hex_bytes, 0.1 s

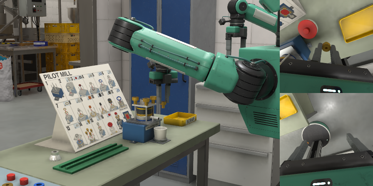R 441 136 1861, 0 100 0, 69 0 72, 110. L 98 318 1656, 0 100 0, 92 0 39, 23. Camera 440, 0 17 99, 100 0 0

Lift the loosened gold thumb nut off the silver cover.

80080080080080080000083483B8F08027F59C2FFF
